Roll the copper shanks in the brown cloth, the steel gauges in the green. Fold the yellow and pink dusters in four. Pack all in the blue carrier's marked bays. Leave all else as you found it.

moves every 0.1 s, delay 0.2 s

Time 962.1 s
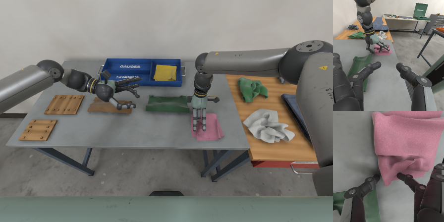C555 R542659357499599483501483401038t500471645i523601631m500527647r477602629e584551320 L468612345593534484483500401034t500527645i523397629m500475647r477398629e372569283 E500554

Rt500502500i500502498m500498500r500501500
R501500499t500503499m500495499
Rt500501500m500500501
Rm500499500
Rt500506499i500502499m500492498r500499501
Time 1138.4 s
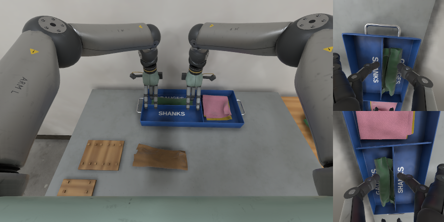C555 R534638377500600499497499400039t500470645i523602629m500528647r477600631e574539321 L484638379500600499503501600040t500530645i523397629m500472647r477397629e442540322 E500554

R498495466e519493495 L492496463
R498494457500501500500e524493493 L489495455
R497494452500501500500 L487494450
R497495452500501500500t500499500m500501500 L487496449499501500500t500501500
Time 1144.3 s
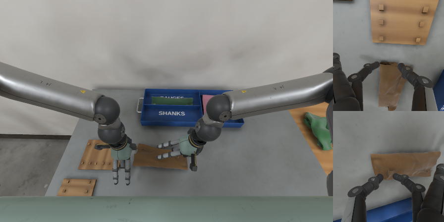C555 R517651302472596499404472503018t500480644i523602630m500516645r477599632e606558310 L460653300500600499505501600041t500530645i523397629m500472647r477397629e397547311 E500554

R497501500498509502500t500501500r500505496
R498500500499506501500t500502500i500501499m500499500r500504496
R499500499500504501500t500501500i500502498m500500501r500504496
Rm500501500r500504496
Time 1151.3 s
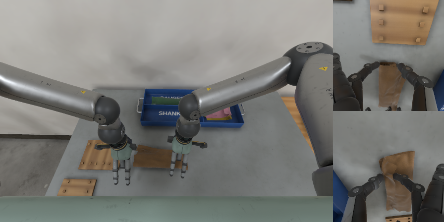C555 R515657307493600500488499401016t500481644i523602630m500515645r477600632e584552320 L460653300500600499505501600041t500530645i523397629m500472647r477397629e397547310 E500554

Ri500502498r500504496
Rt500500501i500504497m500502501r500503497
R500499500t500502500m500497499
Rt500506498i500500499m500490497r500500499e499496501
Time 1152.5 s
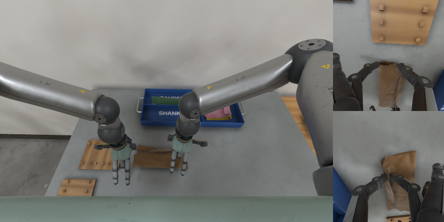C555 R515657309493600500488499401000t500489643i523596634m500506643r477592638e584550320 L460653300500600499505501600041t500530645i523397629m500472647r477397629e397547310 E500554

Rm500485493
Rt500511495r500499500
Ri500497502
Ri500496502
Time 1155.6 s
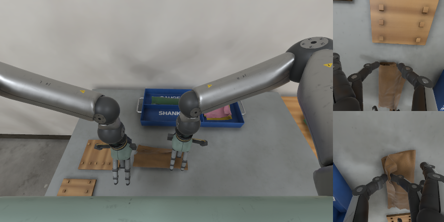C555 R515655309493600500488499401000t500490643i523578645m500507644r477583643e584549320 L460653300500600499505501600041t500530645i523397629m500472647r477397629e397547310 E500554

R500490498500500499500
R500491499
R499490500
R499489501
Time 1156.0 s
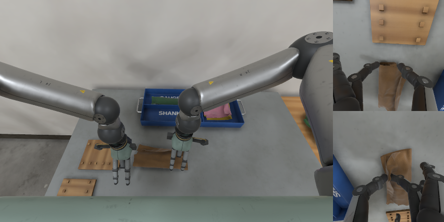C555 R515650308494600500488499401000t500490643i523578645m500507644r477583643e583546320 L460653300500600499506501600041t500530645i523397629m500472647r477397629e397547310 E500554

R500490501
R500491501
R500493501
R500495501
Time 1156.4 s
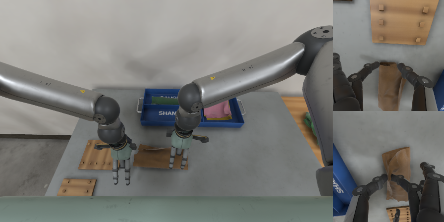C555 R514646309494600500488499401000t500490643i523578645m500507644r477583643e583544320 L460653300500600499505501600041t500530645i523397629m500472647r477397629e397547310 E500554

R500497500
hold
hold
hold
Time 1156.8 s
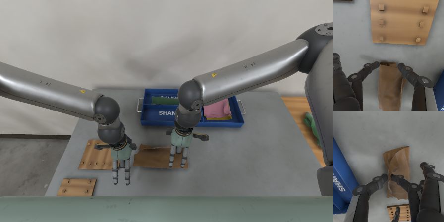C555 R514645309494600500488499401000t500490643i523578645m500507644r477583643e584542320 L460653300500600499505501600041t500530645i523397629m500472647r477397629e397547310 E500554

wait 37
R501499501
R500500504
R500500507
R500500508
R500500509501500501500
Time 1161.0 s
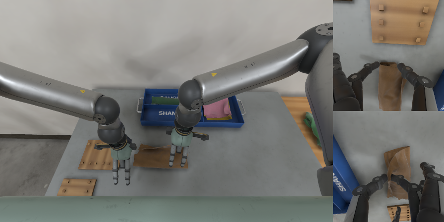C555 R514645310494600500488499401000t500490643i523578645m500507644r477583643e584542320 L460653300500600499505501600041t500530645i523397629m500472647r477397629e397547310 E500554

R499500509
R500500507
R500500504
R500500502
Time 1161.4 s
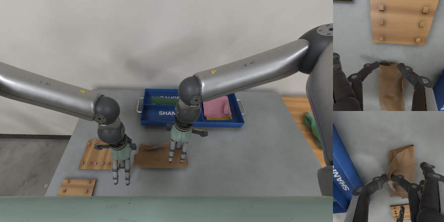C555 R514645315493600501488500401000t500490643i523578645m500507644r477583643e585542320 L460653300500600499505501600041t500530645i523397629m500472647r477397629e397547310 E500554

hold
hold
R501499499
hold
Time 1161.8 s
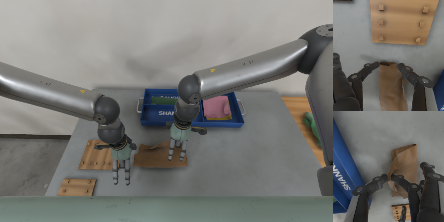C555 R514645316493600500488500401000t500490643i523578645m500507644r477583643e585543320 L460653300500600499505501600041t500530645i523397629m500472647r477397629e397547310 E500554

hold
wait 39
R500498500
R500496501
R500495502
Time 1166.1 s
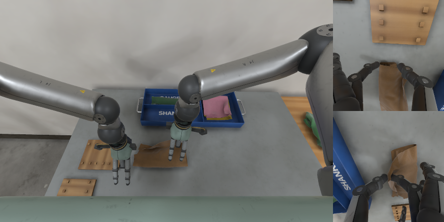C555 R514645316493600501488500401000t500490643i523578645m500507644r477583643e585543320 L460653300500600499505501600041t500530645i523397629m500472647r477397629e397547310 E500554

R500494503
R499493503499500500500
R499493503
R499495502
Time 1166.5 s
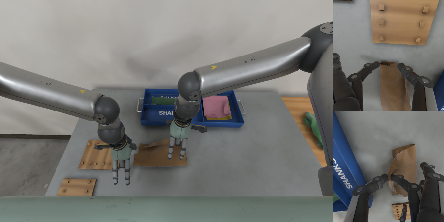C555 R513643317493600500488500401000t500490643i523578645m500507644r477583643e585541320 L460653300500600499505501600041t500530645i523397629m500472647r477397629e397547310 E500554

R500496501
hold
hold
hold
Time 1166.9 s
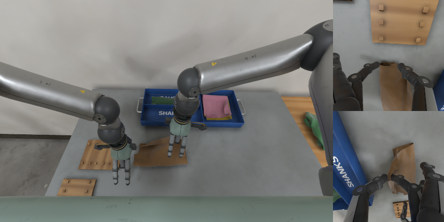C555 R513641319493600500488499401000t500490643i523578645m500507644r477583643e585540319 L460653300500600499505501600041t500530645i523397629m500472647r477397629e397547310 E500554

hold
hold
hold
hold
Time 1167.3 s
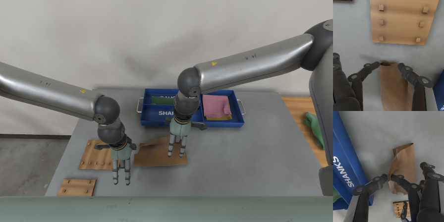C555 R513641319493600500488499401000t500490643i523578645m500507644r477583643e585540319 L460653300500600499505501600041t500530645i523397629m500472647r477397629e397547310 E500554

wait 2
R500501501
R501503503e497499500
R501506505
R501508506
R502509505
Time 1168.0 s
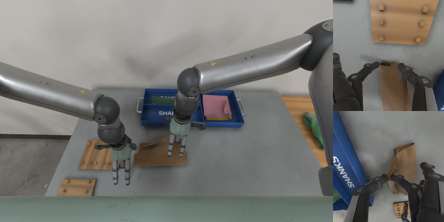C555 R513642319493600500488499401000t500490643i523578645m500507644r477583643e584540319 L460653300500600499506501600041t500530645i523397629m500472647r477397629e397547310 E500554

R501509505501500500500
R501508504
R501508503
R501509502
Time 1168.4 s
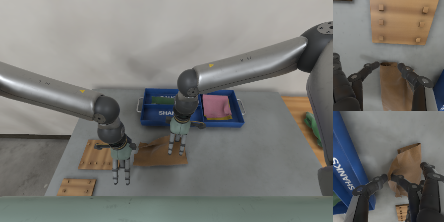C555 R513646322493600500488499401000t500490643i523578645m500507644r477583643e584542320 L460653300500600499505501600041t500530645i523397629m500472647r477397629e397547310 E500554

R501509502
R501508502
R501509501
R501510500
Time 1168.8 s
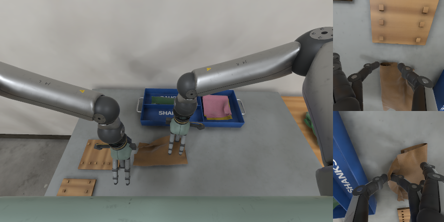C555 R514650324493600500488499401000t500490643i523578645m500507644r477583643e584544320 L460653300500600499505501600041t500530645i523397629m500472647r477397629e397547310 E500554

R501510501
R501510501
R501511500
R501509499
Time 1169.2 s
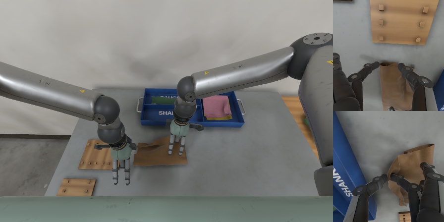C555 R514654325493600500488499401000t500490643i523578645m500507644r477583643e583548320 L460653300500600499505501600041t500530645i523397629m500472647r477397629e397547310 E500554

R501505499
R501502499
R501501499
hold
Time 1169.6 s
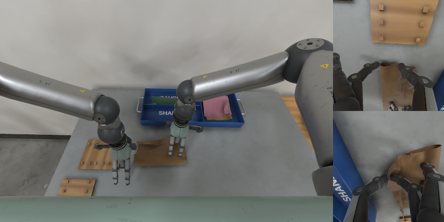C555 R514658325493600500488499401000t500490643i523578645m500507644r477584643e583550320 L460653300500600499505501600041t500530645i523397629m500472647r477397629e397547310 E500554

hold
hold
hold
Rt500510496m500484493
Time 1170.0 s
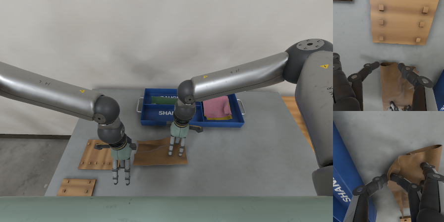C555 R514658325493600500488499401000t500490643i523578645m500507644r477584643e583550320 L460653300500600499506501600041t500530645i523397629m500472647r477397629e397547310 E500554

R500500500i500501500m500486493r500506496
Rt500505498i500509495m500492497r500507496
R500500500t500497501i500514492m500503501r500512491
R501500501t500493502i500518489m500508503r500517487
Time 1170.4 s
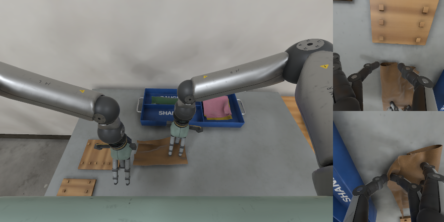C555 R514658325493600500487499401000t500490643i523578645m500507644r477584643e583550320 L460653300500600499505501600041t500530645i523397629m500472647r477397629e397547310 E500554

Ri500517489m500508502
R500499501500500500500t500492501i500512491m500510501r500509493
Rt500497500m500503500
R500498500t500496500m500504500
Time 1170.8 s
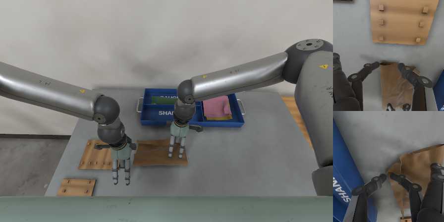C555 R514659326493600500488499401009t500485645i523596634m500513646r477599632e583550320 L460653300500600499505501600041t500530645i523397629m500472647r477397629e397547310 E500554

R501495500
R501490499t500495500m500505500
R501486498t500497500m500502500
R502484498t500495500m500504500
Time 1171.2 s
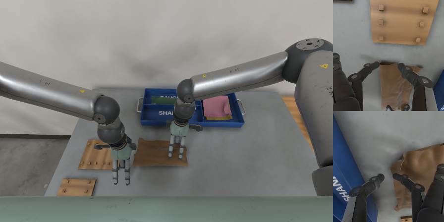C555 R514658326493600500488499401019t500481645i523602629m500518646r477602630e583550320 L460653300500600499505501600041t500530645i523397629m500472647r477397629e397547310 E500554

R502484499t500497500m500502500
R501487499t500496500m500504500e500488500
R500491499t500497500e499492500
R500496499
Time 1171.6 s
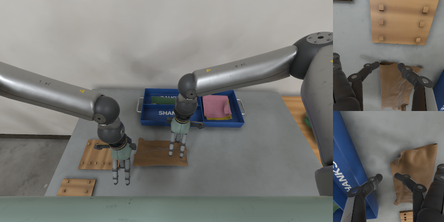C555 R515652326493600500488499401028t500476645i523603629m500522646r477602630e584546320 L460653300500600499506501600041t500530645i523397629m500472647r477397629e397547310 E500554

hold
Rm500501500
hold
R501499497500499499500t500497500m500503500 L501499499
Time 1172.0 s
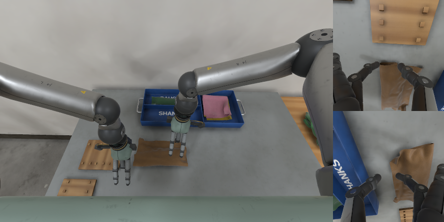C555 R515650326493600500488499401033t500474645i523603629m500524647r477602630e584545320 L460654300500600499506501600041t500530645i523397629m500472647r477397629e397547310 E500554

R502498492500497498500 L503499499500499500500
R504498485500495497500 L505498499500497500500
R506498477500493496500t500496500m500504500 L507498499500497500500
R507498471500493496500t500498500m500502500 L510498500500497500500
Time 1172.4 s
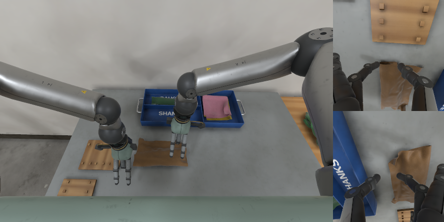C555 R515650324495600500491499400038t500472645i523603629m500527647r477602630e584544320 L461653300500600499504501600041t500530645i523397629m500472647r477397629e398547311 E500554

R507501468500495497500t500495500m500505500 L511499500500498500500
R507505466500497499500t500498500m500502500 L513501500
R507512466t500495500m500505500 L514505500500499500500
R506515471t500496500e497512501 L513506499
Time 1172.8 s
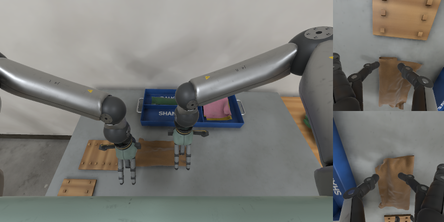C555 R518650311500600500500500400045t500468645i523603629m500531647r477602630e582544321 L465653301500600499501501600041t500530645i523397629m500472647r477397629e402548313 E500554

R503509484t500496500 L507504499
hold
hold
hold
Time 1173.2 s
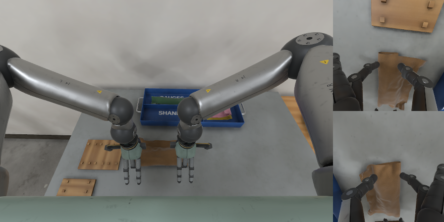C555 R519654302500600500500500400052t500464645i523603629m500534647r477602630e580547321 L469654301500600499500501600041t500530645i523397629m500472647r477397629e406549315 E500554

hold
R501504500 L501503500
R502508501t500501500m500499500 L502508501
R502510501 L503510501501501500500
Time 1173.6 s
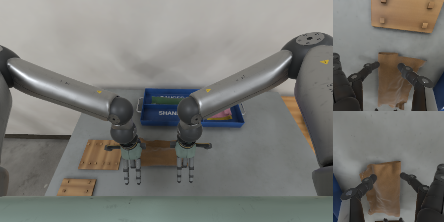C555 R519654302500600499500499400053t500464645i523603629m500534647r477602630e580547321 L469654301500600499500501600041t500530645i523397629m500472647r477397629e406549315 E500554

R502509501 L503508501
R501505500 L502504500
hold
hold
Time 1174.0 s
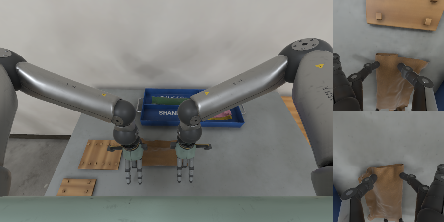C555 R520658303500600499500499400052t500464645i523603629m500534647r477602630e581550321 L470658302500600500501500600041t500530645i523397629m500472647r477397629e408552316 E500554

L500500499
R500501499 L500501499
R500503499 L500502499
R500504499 L500503499
R500505498 L500504499500499500500
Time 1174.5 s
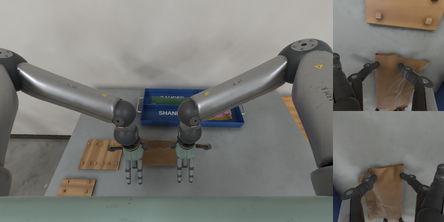C555 R520659303500600499500499400052t500464645i523603629m500534647r477602630e581551321 L470659302500600500501500600041t500530645i523397629m500472647r477397629e408553316 E500554

R500505498500500499500 L500505499
R500504499 L500504499
R499503499m500501500 L500503499m500499500
R500502499 Lm500499500
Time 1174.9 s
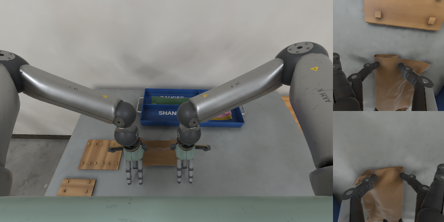C555 R520661303500600499500499400051t500464645i523603629m500533647r477602630e580553321 L470661302500600500500500600041t500530645i523397629m500472647r477397629e408554316 E500554

Lm500499500
hold
R500501499
Lt500501500
Lm500499501
R501502499500500501500m500502501 L500502498499500500500
Rt500501500m500499500 Lt500499500m500500501
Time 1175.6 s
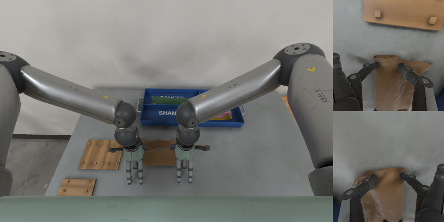C555 R520662303501600499500499400051t500465645i523603629m500533646r477602630e579553321 L470661302500600500500500600041t500530645i523397629m500471646r477397629e408555316 E500554

Rt500504499i500499501m500494499r500499500 L500502499t500496499i500501501m500504499r500501501
Rt500509499i500495504m500487498r500497503 Lt500492499i500505504m500510498r500504504
R500502499t500512498i500494505m500483497r500494505 Lt500491498i500506505m500513497r500506505
R500502499i500494505m500488498r500493505 Li500506505m500509498r500507506
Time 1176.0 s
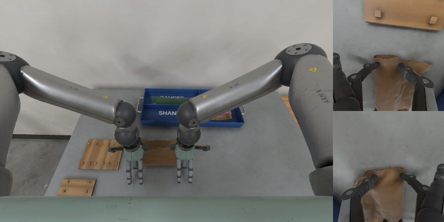C555 R520662303500600499500499400049t500465645i523603629m500532646r477602630e580553321 L470661302500600499500501600040t500530645i523397629m500472646r477398629e407555316 E500554

Ri500494505r500493505 Lt500494499i500506505m500505499r500508506
Rt500504501i500494505m500499501r500494504 Lt500497501i500506505m500500501r500504503
Rt500502501i500496502m500501501r500498502 Lt500499501i500503502m500499501r500501501
Rt500498502i500503498m500505502r500504497 Lt500503502i500497498m500496502r500495496
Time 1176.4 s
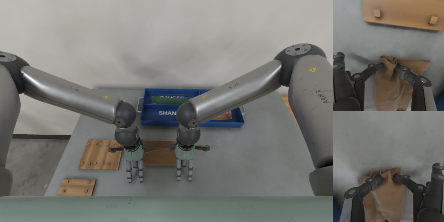C555 R520662303500600500500500400025t500475643i523596635m500518644r477593637e580553321 L470662302500600499500501600021t500522643i523404635m500483644r477406637e408555316 E500554

Rt500494501i500505496m500509502r500510492 Lt500505501i500491493m500493502r500491493
Rt500493501i500507494m500510502r500506495 Lt500506502i500491493m500493502r500492493
Rt500492502i500505496m500510502r500506495 Lm500493502r500492493
Rt500493502m500509502r500505496 Lt500506502m500493502r500496496
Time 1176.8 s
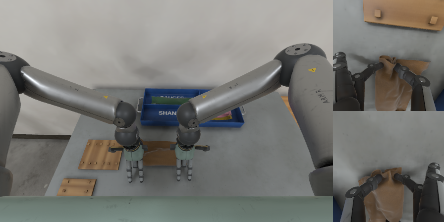C555 R520662303500600500500500400027t500476644i523594637m500521645r477594637e580553321 L470661302500600499500501600023t500521644i523403634m500481645r477405636e408555316 E500554

Rt500494502i500504497m500508502 Lt500506501r500496496
Rt500496501i500507494m500506502r500506495 Lt500505501r500496496
Rt500499500i500504497m500502501 Lr500496496
R500503499t500503500i500503497m500497500r500502498
